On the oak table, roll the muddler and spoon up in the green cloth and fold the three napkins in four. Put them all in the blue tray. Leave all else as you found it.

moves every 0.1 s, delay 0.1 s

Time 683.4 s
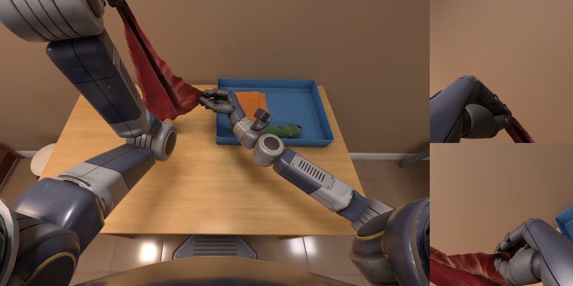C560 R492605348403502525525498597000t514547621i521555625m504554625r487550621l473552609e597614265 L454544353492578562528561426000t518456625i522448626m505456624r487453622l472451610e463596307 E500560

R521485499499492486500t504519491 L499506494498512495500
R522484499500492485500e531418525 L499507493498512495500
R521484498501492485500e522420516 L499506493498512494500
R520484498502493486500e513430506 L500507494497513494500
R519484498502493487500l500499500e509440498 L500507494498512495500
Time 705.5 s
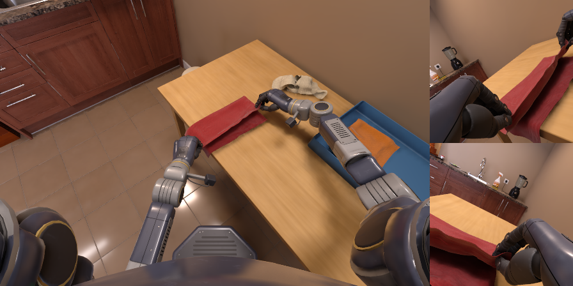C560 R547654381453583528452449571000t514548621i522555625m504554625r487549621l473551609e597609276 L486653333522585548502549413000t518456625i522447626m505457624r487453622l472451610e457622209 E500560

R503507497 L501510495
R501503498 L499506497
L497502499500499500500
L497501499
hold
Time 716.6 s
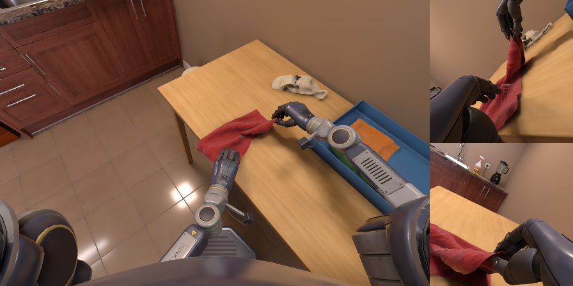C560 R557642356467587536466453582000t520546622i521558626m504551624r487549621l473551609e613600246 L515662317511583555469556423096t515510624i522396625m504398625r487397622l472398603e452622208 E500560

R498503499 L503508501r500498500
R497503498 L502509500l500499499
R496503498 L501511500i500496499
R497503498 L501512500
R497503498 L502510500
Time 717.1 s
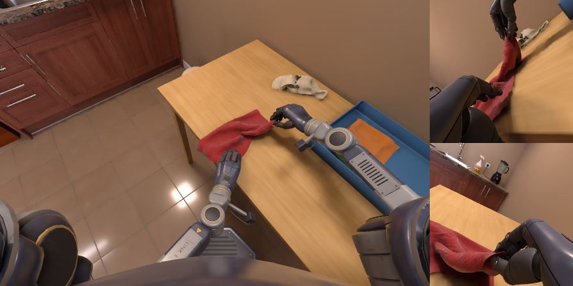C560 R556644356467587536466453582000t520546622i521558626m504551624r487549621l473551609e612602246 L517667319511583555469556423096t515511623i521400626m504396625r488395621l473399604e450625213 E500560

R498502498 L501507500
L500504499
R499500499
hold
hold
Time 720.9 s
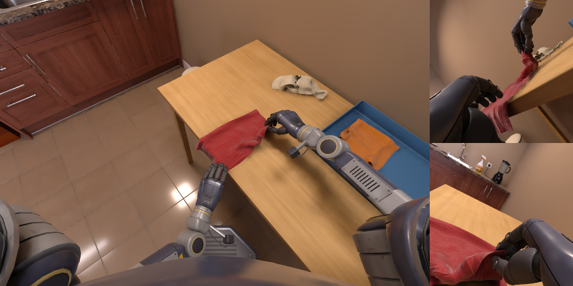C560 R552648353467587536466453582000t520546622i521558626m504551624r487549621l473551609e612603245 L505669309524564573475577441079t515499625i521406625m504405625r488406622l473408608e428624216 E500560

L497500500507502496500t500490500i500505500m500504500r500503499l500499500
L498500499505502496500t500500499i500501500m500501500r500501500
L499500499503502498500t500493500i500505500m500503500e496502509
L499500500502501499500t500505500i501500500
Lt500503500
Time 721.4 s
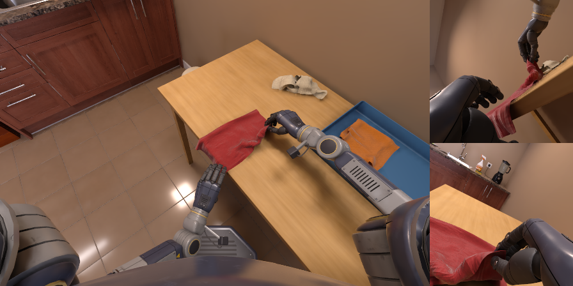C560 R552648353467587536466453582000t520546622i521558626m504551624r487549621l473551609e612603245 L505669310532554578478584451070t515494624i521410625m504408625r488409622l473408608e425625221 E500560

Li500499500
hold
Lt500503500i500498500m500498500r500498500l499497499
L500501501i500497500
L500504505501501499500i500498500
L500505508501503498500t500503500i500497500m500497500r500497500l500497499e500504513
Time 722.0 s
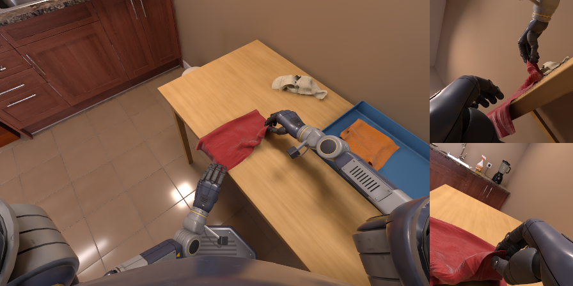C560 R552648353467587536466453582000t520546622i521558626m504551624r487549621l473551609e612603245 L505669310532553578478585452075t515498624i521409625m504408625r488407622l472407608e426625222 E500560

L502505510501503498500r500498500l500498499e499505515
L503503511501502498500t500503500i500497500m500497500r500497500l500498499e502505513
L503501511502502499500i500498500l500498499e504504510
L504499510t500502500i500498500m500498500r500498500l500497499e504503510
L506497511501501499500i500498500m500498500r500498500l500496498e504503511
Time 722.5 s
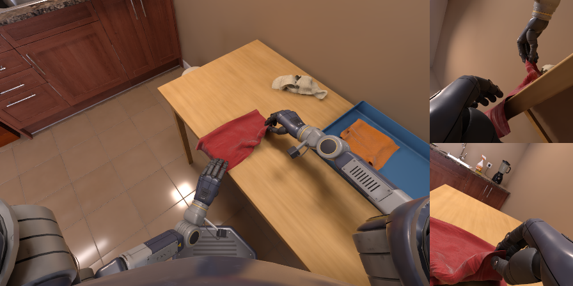C560 R552648353467587536466453582000t520546622i521558626m504551624r487549621l473551609e612602245 L506671316537550578478587455082t515502624i521405626m504405625r488404622l473406607e427627229 E500560

R499500499 L505496510e504503509
L504496508t500499500i500501500m500501500r500501500l499500500
L502495504501500500500m500501500r500501500l500501501
L499494500t500497500i500502500m500503500r500502500l500498499
L498494497t500496500m500501500r500503500l500503501
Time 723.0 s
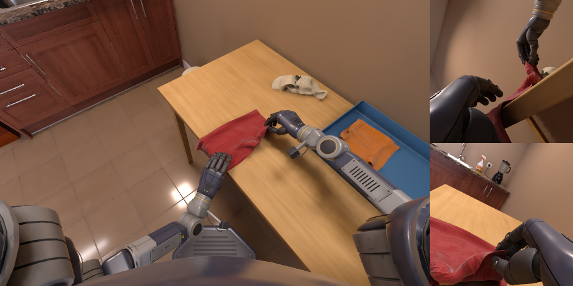C560 R552648353467587536466453582000t520546622i521558626m504551624r487549621l473551609e612603245 L509669321539549578478587457083t515502624i521404626m504404625r488403622l472403606e428629232 E500560

L497495497t501488501i500505501m500503500r500506500l500505502
L497495497t500496500i500504500m500505500
L497496497t500496500i500504500m500505500r500505500l500503501
L497496497499500500500m500505500r500504500
L497497497t500497500i500503500m500505500r500505500l500502500
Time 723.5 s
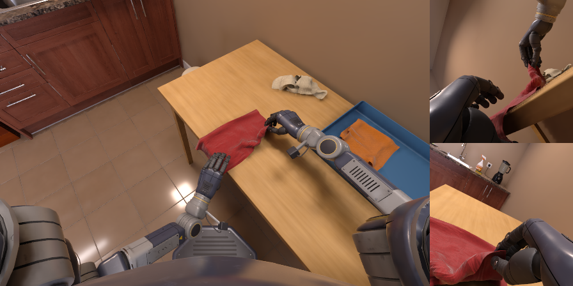C560 R552648353467587536466453582000t520546622i521558626m504551624r487549621l473551609e612603245 L508667320539548579478588457071t515495625i521409626m504409625r488410622l473410609e426628231 E500560

L497497496499500500500t500497500i500504500m500505500r500504500l499501500
L496497495499499501500t500496500m500505500r500505500l499501499
L496498496499499501500t500496500i500503500m500505500l499499499
L497498496499499501500t500496500i500504500m500505500r500505500l499498499
L497499496t500496500m500504500l499497498
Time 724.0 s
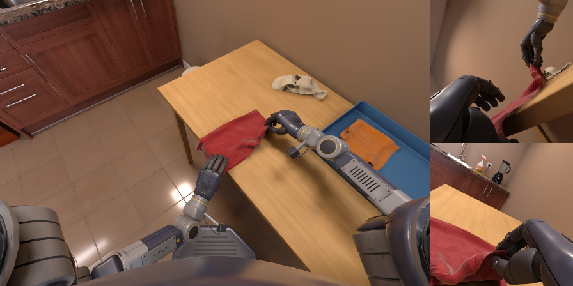C560 R552648353467587536466453582000t520546622i521558626m504551624r487549621l473551609e612603245 L506665319537551578478586454060t515490625i521414626m504416625r488417622l473417611e424627229 E500560

L497499496499499500500t500496500i500506500m500505500r500505500l499492498
L497499497498499500500t500496500i500504500m500504500r500504500
L497499497t500496500i500504500m500505500r500505500
L497499496499500501500t500496500i500505500m500504500
L497499497t500496500i500505500m500505500r500505500
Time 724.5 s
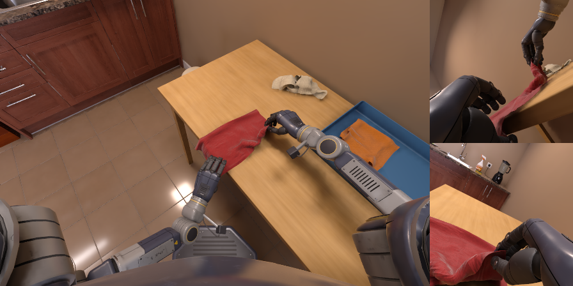C560 R552648353467587536466453582000t520546622i521558626m504551624r487549621l473551609e612603245 L505665317536553577478585452048t515485625i521420626m504423625r488423622l472410609e423626227 E500560

L498499498499499500500t500496500i500506500
L499500498t500496500i500505500
L499500498t500498500r500504500
Lt500490498i500506498m500503499r500506500
Lt500499500i500502500m499500500r500501500l500505500
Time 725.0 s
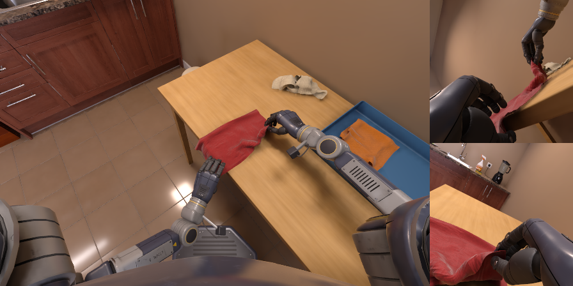C560 R552648353467587536466453582000t520546622i521558626m504551624r487549621l473551609e612603245 L504665316535554576478584450036t515479625i521428626m504428625r488428622l472410609e422625226 E500560

Li500499500r500498500l500514501
Lt500503501m500499501r500496500
hold
Ll500504499
Lt500498500i500502500m500502500r500502500l500500499
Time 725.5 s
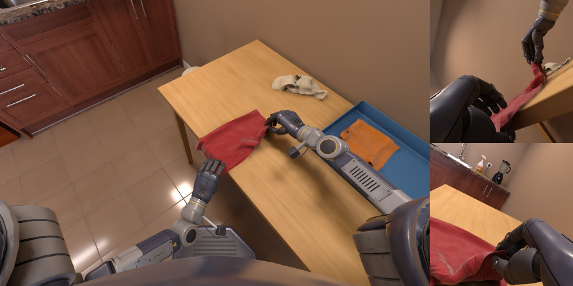C560 R552648353467587536466453582000t520546622i521558626m504551624r487549621l473551609e612603245 L504665316535554576478584450034t515477625i521428625m504429626r488428622l472425609e422625226 E500560

L499499499t500495499m500502499r500506500l500508500
L498499498t500497500i500502500m500503500r500503500l500503500
L498500497t500496499i500502499r500505500l500508500
L498499496t501489497i500506498m500503499
L498499496t500499500i500502500m500501500
L498499497t500495499i500502500m500502499r500502500l500502500
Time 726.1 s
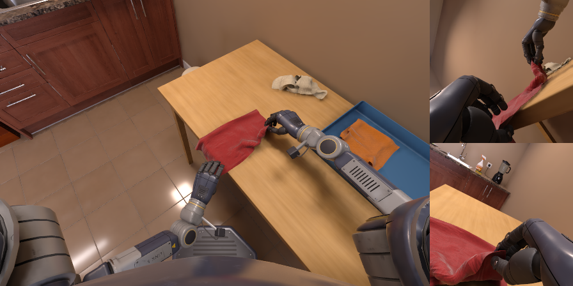C560 R552648353467587536466453582000t520546622i521558626m504551624r487549621l473551609e612603245 L504665315535554576478584450020t516469623i521434624m504433625r488435622l472433609e421625226 E500560

L498500497t499504502i500498502m500501501r500502500l500502500
Lt499500501i500503501m500504500
L499500498m500504500
Lt500495499i500504499m500502499r500503500l500503500
Lt501486496i500507498m500503499r500504500l500504500
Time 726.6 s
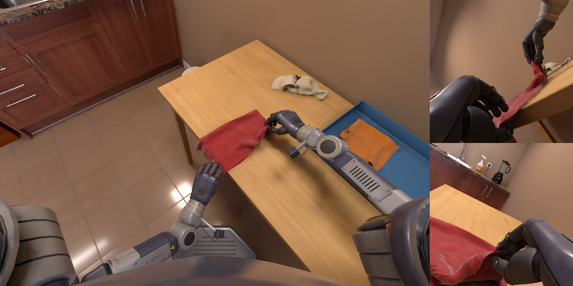C560 R552648353467587536466453582000t520546622i521558626m504551624r487549621l473551609e612603245 L503665314535554576478584450018t515470624i521436626m504437625r488437622l472435609e421625225 E500560

Lt500499500i500502500m500500501
Lt501493498i500505499m500502500r500503500l501503500
Lt500505502i500499501m500501501r500499500l501499500
Lt500498499i500502499m500502499r500502500l500502500
Lt501490497i500506498m500504499r500502500l500502500
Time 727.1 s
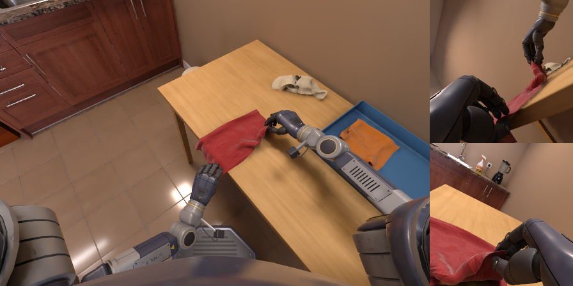C560 R552648353467587536466453582000t520546622i521558626m504551624r487549621l473551609e612603245 L503665314535554576478584450009t515463623i521441625m504438625r488441622l473439609e420624225 E500560

Lt500503501i500499500m500501500r500499500l500498500
L499500498l500497500
Lt499509503i500496502
hold
Lt500498500i500502500m500503500r500504500l500504500
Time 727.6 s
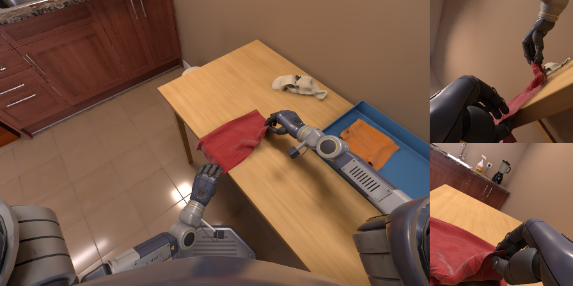C560 R552648353467587536466453582000t520546622i521558626m504551624r487549621l473551609e612603245 L503665314535554576478584450011t515466624i521440625m504440625r488440622l472437609e420624225 E500560

Lt500494500i500506500m500505500r500506500l500505500
Ll500505500
Lt500495500i500505500m500505500r500506500l500505500
Lt500495500i500506500m500505500r500506500l500505500
Lt500496500i500506500m500505500r500506500l500505500
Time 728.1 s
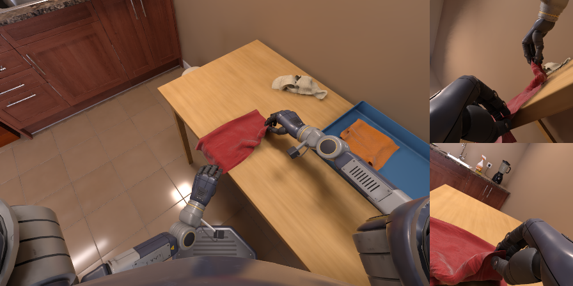C560 R552648353467587536466453582000t520546622i521558626m504551624r487549621l473551609e612603245 L503665314535554576478584450000t515460624i521446626m504446625r488447622l472444609e420624225 E500560

Lt500495500i500507499m500505500r500505499l500506500
Lt500494499m500505500
Lt500494499
Lt501486495i499508497m500503498
Lt503475490i498514494m501506496
Lt504466485i497518492m501509495
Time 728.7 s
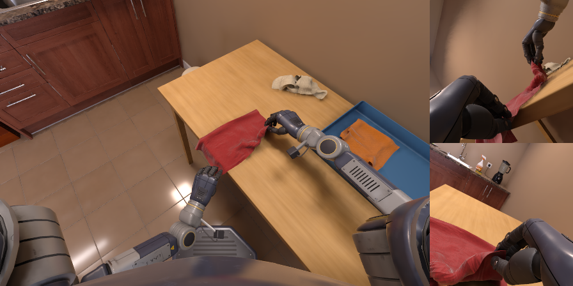C560 R552648353467587536466453582000t520546622i521558626m504551624r487549621l473551609e612603245 L503665314535554576478584450000t515461626i522450626m504450626r488453621l472451609e420624225 E500560

Lt504467485
hold
hold
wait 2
Le496500506
Le492500512
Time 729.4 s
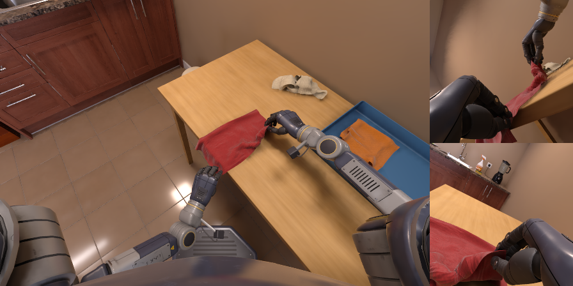C560 R552648353467587536466453582000t520546622i521558626m504551624r487549621l473551609e612603245 L503665314535554576478584450000t515458625i523452625m504450626r488453621l472451609e420624225 E500560

Le492500514
L499499500e492500514
Le493500514
Le493500514
R500499499 L500498499e494499512
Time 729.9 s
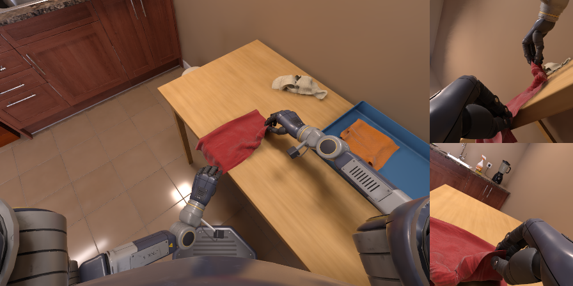C560 R552648353467587536466453582000t520546622i521558626m504551624r487549621l473551609e612603245 L503665314535554576478584450000t515458625i523452625m504450626r488453621l472451609e416624232 E500560

R501497501500499500500 L499494499499501500500e494498506
R503496502 L499490500498501500500
R504494504500499501500 L499486500497501501500
R505492505499498501500 L498483500496502500500
R505490505 L498480501496503500500
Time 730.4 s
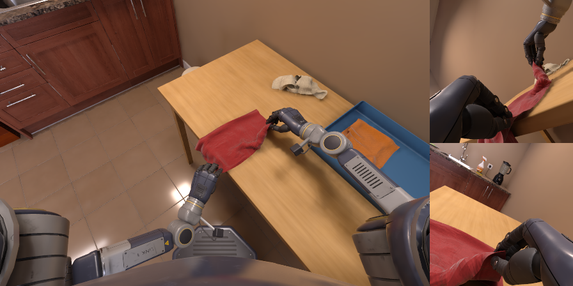C560 R553646354465587535465453581000t520546622i521558626m504551624r487549621l473551609e612603246 L503660314536558573476582448000t515458625i523451625m504450626r488453621l472451609e412623235 E500560

R505489505500498501500 L498478502496503500500
R504489505500498502500 L497477502495502500500
R503488505500498502500 L498476501494502500500
R503486505499498501500 L498475502494503499500
R502484505499498501500 L497475503494503499500
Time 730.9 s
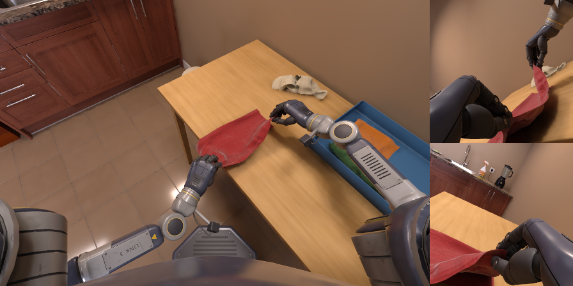C560 R556640358462586533463453580000t520546622i521558626m504551624r487549621l473551609e612602248 L502648315539565565473576441000t515458625i523451625m504450626r488453621l472451609e408619229 E500560

R501483505499498502500 L497475504494503500500
R501482505499498502500e505492509 L497475504494503499500e504499490
R501482505499497502500e505491509 L497474505494503498500e494498507
R500481505499497503500e504492509 L497475505494503499500e484496524
R499480506499498503500 L496475505493502499500e481495531
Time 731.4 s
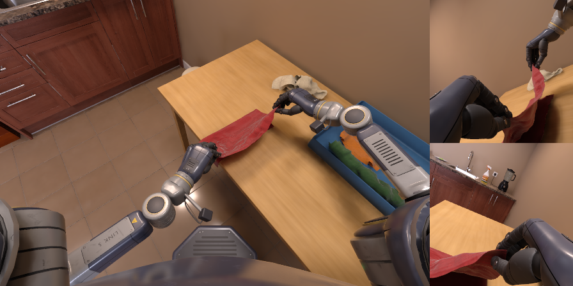C560 R557631361457585529461453579000t520546622i521558626m504551624r487549621l473551609e615598253 L501634318544571555471569434000t514458625i523451625m504450626r488453621l472451609e407618226 E500560

R499478506499497503500 L495473506492502499500e483495533
R499476506499497503500 L496471507492503498500e484493536
R498475506499497503500 L496471506492503498500e488493533
R498476506498497503500 L495472506492502498500e495496525
R497477505498497503500 L495473506493501498500e499498520
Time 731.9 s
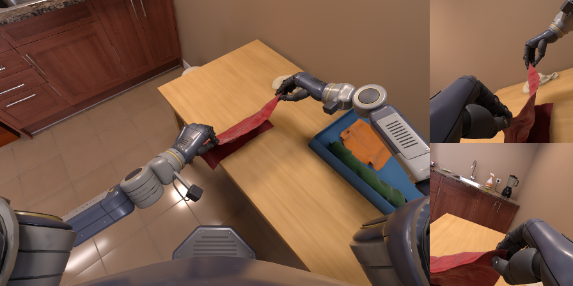C560 R556618365450583524459453578000t520546622i521558626m504551624r487549621l473551609e617593259 L499619321548577541468559426000t514458625i523451625m504450627r488453621l472451609e398614244 E500560

R497477505499498503500 L495473506494501498500e502500518
R497477505499498503500 L495473506495501498500e505502517
R497478505499497502500 L495475505495502498500e507504515
R498485503500498501500 L497483503497501498500e511508507
R499492501500499501500 L498491501499500499500e514512498
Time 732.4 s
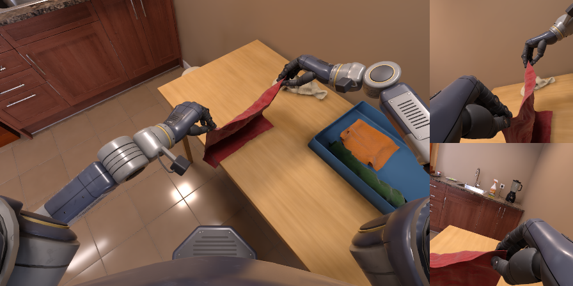C560 R555606368446582520458453577000t520546622i521558626m504551624r487549621l473551609e618587265 L497605324552580531468552421000t514458625i523451625m504450627r488453621l472451609e399614254 E500560

R499494500 L498495500499500499500e517513495
R499495499500500501500 L498494501e527519492
R499495500 L498494502e543526488
R499495500 L498495500499500500500e553526485
R499495500499499500500 L497500498497500500500e560523480
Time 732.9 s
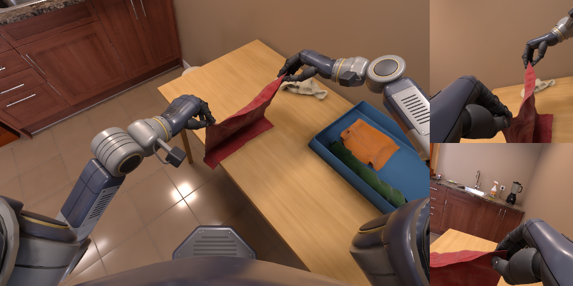C560 R554603368444581519458453577000t520546622i521558626m504551624r487549621l473551609e618585267 L496602325553579530468551420000t514458625i523451625m504450627r488453621l472451609e413624250 E500560

R499495500 L496507496495499500500e575519474
R498495500500499501500 L497505496496499500500e590511478
R498494500 L501491500500501500500e598499495
R498490502500499501500 L501480504501502499500e593487517
R497484505499499502500 L496475507499502498500e576480537
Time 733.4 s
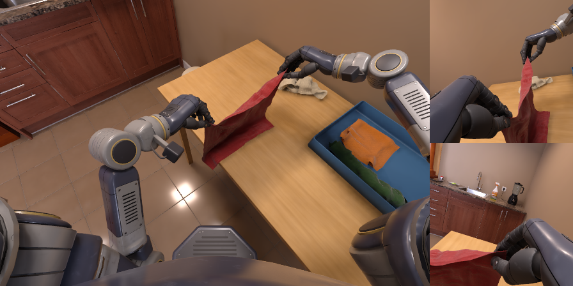C560 R554601369443580517457453577000t520546622i521558626m504551624r487549621l473551609e618584268 L495600325554580526469548418000t514457625i523451625m504450627r488453621l472451609e457632241 E500560

R495482507498498502500 L493477508497502498500e550480543
R493483507499498501500 L491481508497500499500e529482540
R492487506500499501500 L491486507497500499500e518486531
R492492505 L492491507498500499500e511489523
R493497507 L492497508498499500500e506493516
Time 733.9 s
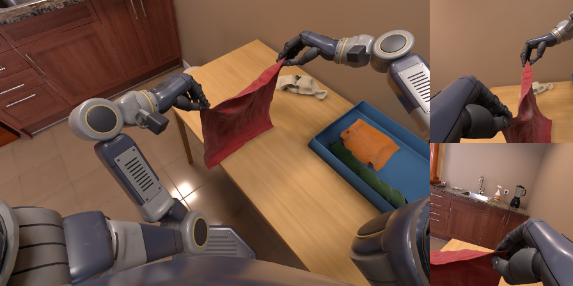C560 R551593373440579514456453577000t520546622i521558626m504551624r487549621l473551609e617580274 L492590330556580521468545416000t514457625i523451625m504450627r488453621l472451609e482622260 E500560

R492501509 L491502509499498500500e502496510
R490504510500501500500 L490505510499498500500
R489507511501502500500 L489507511500497501500
R489509512501502500500 L489509512500497501500
R488509511501502500500 L489509512500497500500
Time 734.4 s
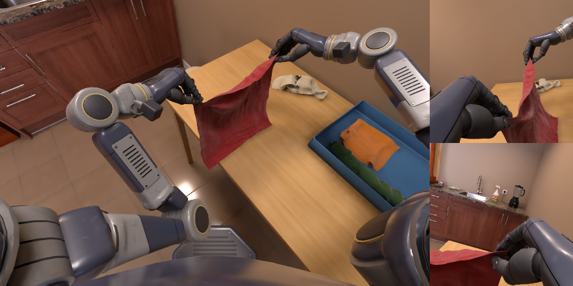C560 R546595379440579516458452577000t520546622i521558626m504551624r487549621l473551609e615580279 L487593336554581522471543414000t514457625i523451625m504450627r488453621l472451609e483620265 E500560

R488509511502502499500 L489509511500498500500
R489510511502502499500 L489510511500498501500
R489511511501502500500 L489512512500498501500
R489512512501503500500 L489513512501498501500
R488512513e490503512 L488512512501497501500
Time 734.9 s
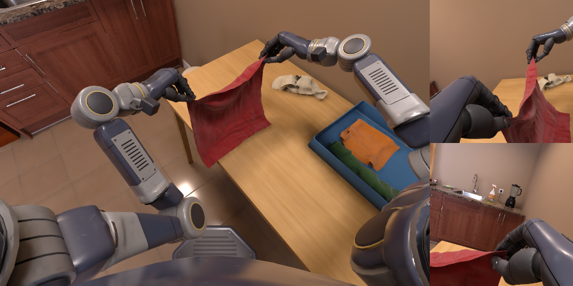C560 R541601386441579520461451578000t520546622i521558626m504551624r487549621l473551609e610583285 L482599343552582524474542413000t515457625i523451625m504450627r488453621l472451609e480621266 E500560

R488512511501502500500e490502512 L489512512
R491510509e491504508 L491511509500499500500
R494507506501501499500 L493507506500499500500
R496503503 L496503503
L498501500
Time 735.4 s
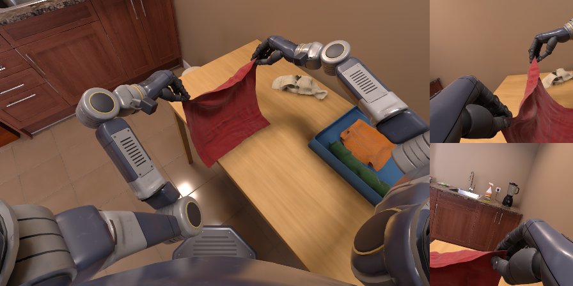C560 R536607392442579522462450578000t520546622i521558626m504551624r487549621l473551609e606585289 L477605349551582525476542413000t515457625i523451625m504450627r488453621l472451609e478622266 E500560

hold
hold
hold
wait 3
Le492504499
Le483509497
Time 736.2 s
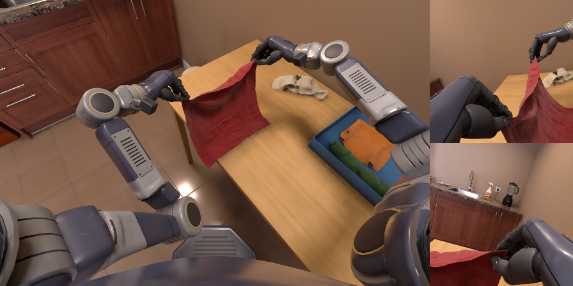C560 R536607392443579522462450578000t520546622i521558626m504551624r487549621l473551609e605585290 L477605349551582526476542413000t515457625i523451625m504450627r488453621l472451609e478622266 E500560

Le480509497
Le481508497
R497501500 L498502500500499500500e483507496
R495507503501501500500 L495507504500498500500e486506495
R493513507501502500500 L492512507501497500500e491504494
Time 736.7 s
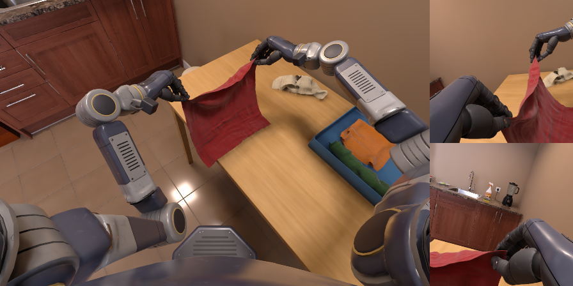C560 R536608393443579523462450578000t520546622i521558626m504551624r487549621l473551609e605585290 L477606350550582526476542412000t515457625i523451625m504450627r488453621l472451609e468627264 E500560

R491517511501503499500 L489517509501496501500
R490519512502503499500 L488519511500496502500
R490520511502503499500 L488519511500496502500
R490519510 L489518511501496501500
R491517510501502499500 L490518510501497501500
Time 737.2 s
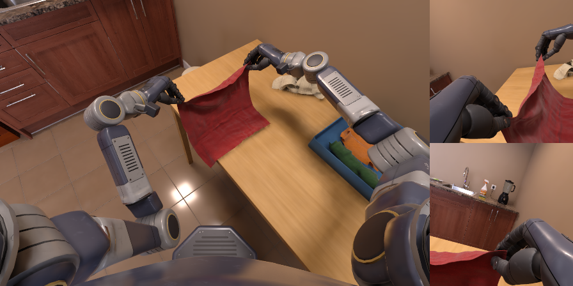C560 R531618399445579527465449579000t520546622i521558626m504551624r487549621l473551609e598591293 L471615356546583530481542411000t515457625i523451625m504450627r488453621l472451609e465628261 E500560

R491517510502503499500 L490517510500497501500
R491516510502503499500 L490516510500497501500
R491515509501503499500 L491515509501497501500
R492514507501502499500 L492513508501497501500
R495511504501502499500 L495510505500497501500
